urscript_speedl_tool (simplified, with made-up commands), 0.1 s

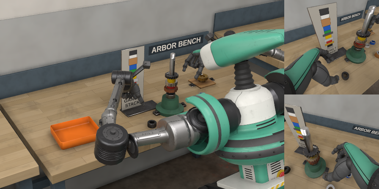R 224 785 1691, -42 87 -26, -52 0 85, 47, tips 15 4 125, 15 89 125, 6 44 74, -10 40 66, -22 39 60. L 6 823 1512, 46 87 19, 37 1 -93, 51, tips 15 -14 124, 24 -79 125, 6 -79 125, -10 -40 66, -21 -39 59. Base. Camera 957, 1 47 88, 100 -2 0

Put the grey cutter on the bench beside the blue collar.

right: speedl(in_tool([0.155, 0.038, 0.057, -0.01, -0.01, 0.06]), a=5)
right: rq_move(130)
right: set_thumb([0.004, 0.015, -0.001])
right: set_index([0.000, -0.016, 0.000])
right: set_middle([0.000, 0.000, 0.000])
right: set_ring([0.000, 0.000, 0.000])
right: set_little([0.000, 0.000, 0.000])
left: speedl(in_tool([0.000, 0.000, 0.000, 0.00, 0.00, 0.00]), a=5)
left: rq_move(121)
left: set_thumb([0.000, 0.000, 0.000])
left: set_index([0.000, 0.000, 0.000])
left: set_middle([0.000, 0.000, 0.000])
left: set_ring([0.000, 0.000, 0.000])
left: set_little([0.000, 0.000, 0.000])
set_base([0.000, 0.000, 0.00])
